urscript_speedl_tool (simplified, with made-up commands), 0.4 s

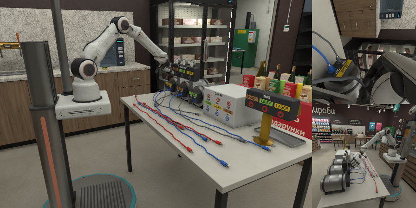R 141 340 1835, 70 63 34, -44 0 90, 0, tips 25 52 153, 26 78 156, 9 62 97, -14 58 85, -30 57 77. Base. Camera 1362, 0 32 95, 100 1 0

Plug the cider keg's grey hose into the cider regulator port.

speedl(in_tool([0.000, 0.000, 0.000, 0.00, 0.00, 0.00]), a=5)
rq_move(241)
set_thumb([-0.003, -0.005, 0.002])
set_index([-0.002, 0.005, 0.002])
set_middle([-0.002, -0.001, 0.005])
set_ring([0.000, 0.002, 0.007])
set_little([0.000, -0.002, 0.005])
set_base([0.000, 0.000, 0.000])
